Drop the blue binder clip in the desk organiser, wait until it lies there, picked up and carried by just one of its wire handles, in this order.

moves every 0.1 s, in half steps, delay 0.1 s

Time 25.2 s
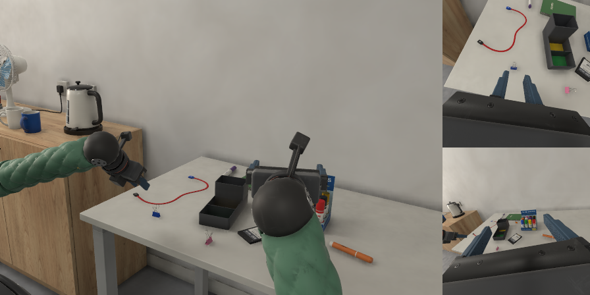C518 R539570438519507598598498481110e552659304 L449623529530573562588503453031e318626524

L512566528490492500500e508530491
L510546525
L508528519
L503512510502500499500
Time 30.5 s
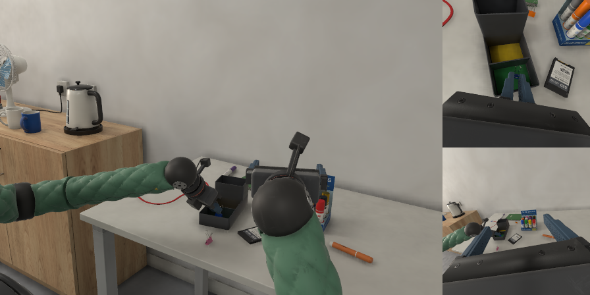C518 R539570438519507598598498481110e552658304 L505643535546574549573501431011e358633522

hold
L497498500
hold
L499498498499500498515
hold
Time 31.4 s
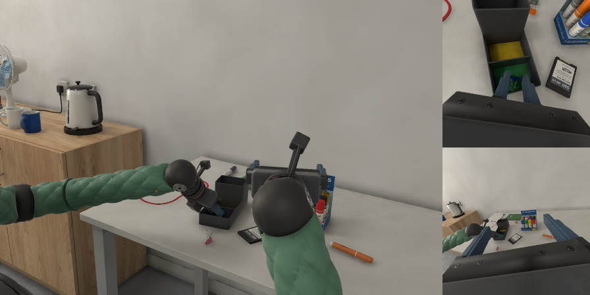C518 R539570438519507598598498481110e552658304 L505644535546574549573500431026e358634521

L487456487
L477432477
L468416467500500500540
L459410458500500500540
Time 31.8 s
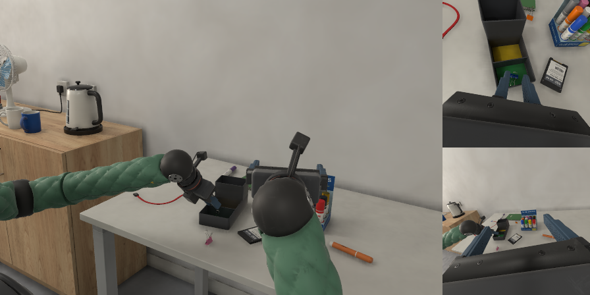C518 R539570438519507598598498481110e552658304 L501634531546574549573500431026e357631523

L453414453500500500540
L458428460500500500540e492468512
L469450468500500500540
L482470481498500501540
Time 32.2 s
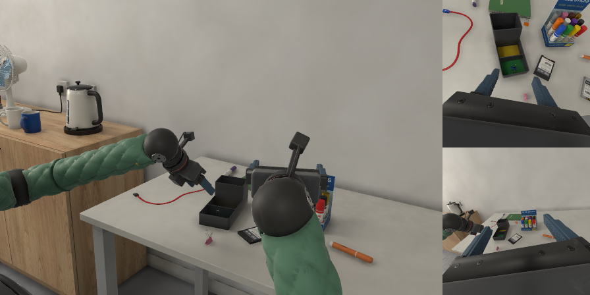C518 R539570438519507598598498481110e553658304 L493618522546574549573500431080e354624525

hold
hold
hold
hold
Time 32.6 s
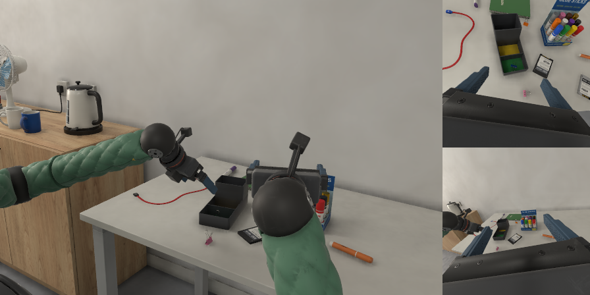C518 R539570438519507598598498481110e553659304 L492616521546574548573500431110e354622526

hold
hold
hold
hold
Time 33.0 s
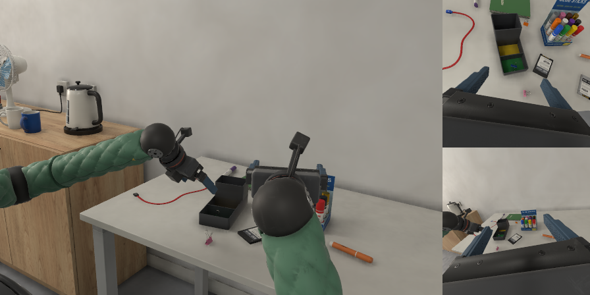C518 R539570438519507598598498481110e553658304 L492616521546574548573500431110e354622526

hold
hold
hold
hold
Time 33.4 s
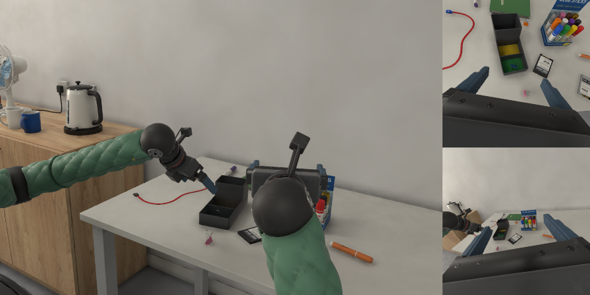C518 R539570438519507598598498481110e553658304 L492616521546574548573500431110e354622526

hold
hold
hold
hold
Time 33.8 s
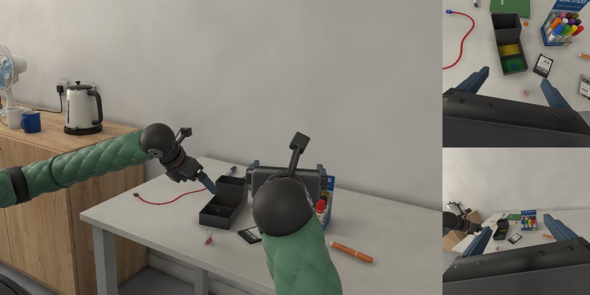C518 R539570438519507598598498481110e553658304 L492616521546574548573500431110e354622526

hold
hold
hold
hold
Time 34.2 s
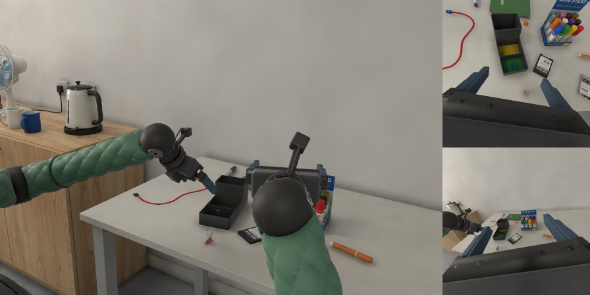C518 R539570438519507598598498481110e553658304 L492616521546574548573500431110e354622526

hold
hold
hold
hold
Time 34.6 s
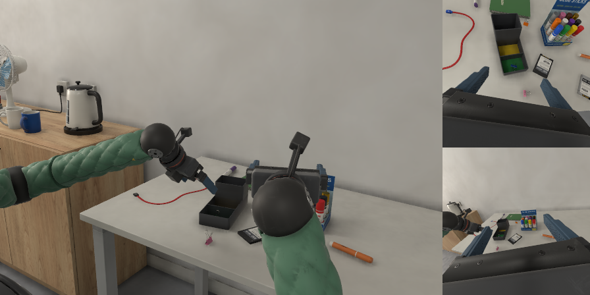C518 R539570438519507598598498481110e553658304 L492616521546574548573500431110e354622526

hold
hold
hold
hold
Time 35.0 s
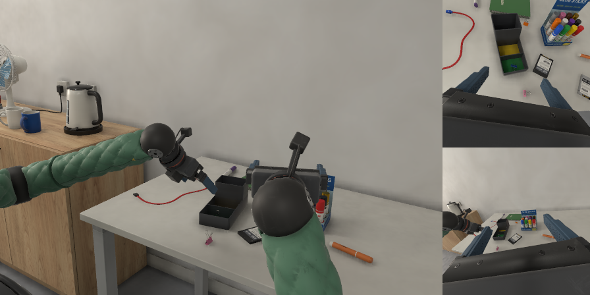C518 R539570438519507598598498481110e553658304 L492616521546574548573500431110e354622526

done
